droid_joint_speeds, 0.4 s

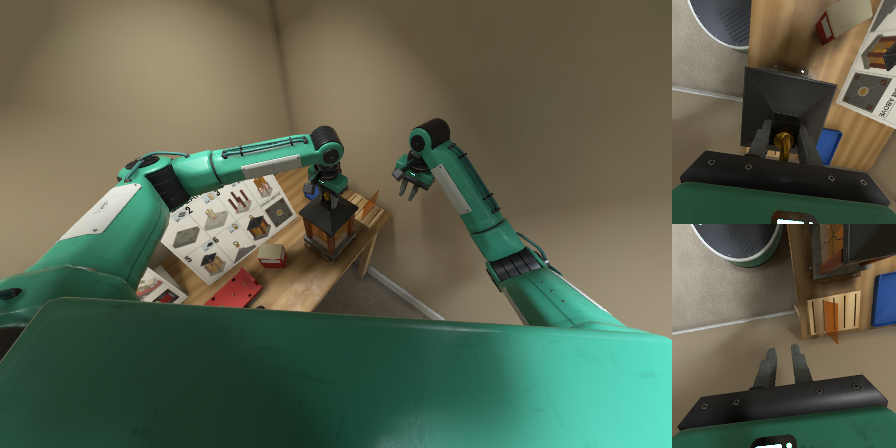R joints 42 23 -35 95 44 -116 74, 608 -194 252, -1 0 -100, 58 81 -1, 22. L joints 69 24 -82 95 71 -91 34, 572 54 243, -1 0 -100, 58 82 0, 35. Torso joints 774. Base. Camera 127 4 802, 54 3 -84, 6 -100 0

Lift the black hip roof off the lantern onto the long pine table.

[0.00, 0.00, 0.00, 0.00, 0.00, 0.00, 0.00, 0.80, -0.02, 0.10, -0.02, 0.21, -0.02, -0.01, 0.10, 0.77, 0.001, 0.000, 0.000, 0.000]
